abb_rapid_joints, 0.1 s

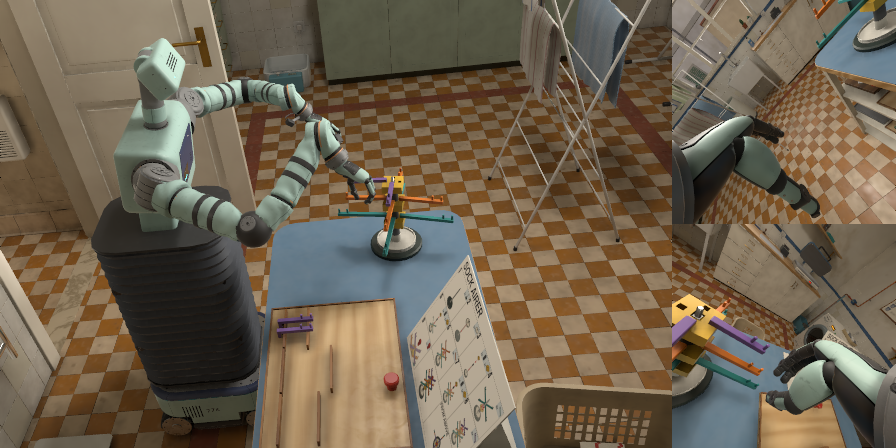R joints 73 48 -31 92 91 -140 121, 612 -256 266, 4 1 -100, 83 -56 3, 19, tips 12 23 104, 20 55 105, 6 56 105. L joints 49 65 -33 122 80 -101 88, 505 242 150, 0 0 -100, -100 0 0, 81, tips 13 10 103, 18 -89 104, 3 -90 105. Torso joints 225. Base. Camera 598 -1637 1256, -4 79 -61, 99 -3 -10
T_ROB_R: MoveAbsJ [73.0,47.9,-30.6,92.1,90.5,-140.3,120.9], vmax, fine, tool0;
T_ROB_R: g_MoveTo 19.4;
T_ROB_R: Set_thumb [12.3,23.4,104.2];
T_ROB_R: Set_index [20.4,55.2,105.2];
T_ROB_R: Set_middle [5.7,55.6,105.0];
T_ROB_L: MoveAbsJ [49.0,65.2,-32.8,121.9,80.0,-100.9,87.9], vmax, fine, tool0;
T_ROB_L: g_MoveTo 80.6;
T_ROB_L: Set_thumb [12.7,10.3,103.3];
T_ROB_L: Set_index [17.8,-89.0,104.3];
T_ROB_L: Set_middle [3.5,-89.5,105.2];
Set_torso [224.8];
Set_base [0.0,0.0,0.0];

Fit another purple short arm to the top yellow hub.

T_ROB_R: MoveAbsJ [66.9,59.5,-34.7,104.5,98.9,-141.5,139.3], vmax, fine, tool0;
T_ROB_R: Set_thumb [12.6,23.8,104.3];
T_ROB_R: Set_middle [5.6,55.0,104.9];
T_ROB_L: MoveAbsJ [49.1,65.2,-32.8,121.9,80.1,-101.0,87.9], vmax, fine, tool0;
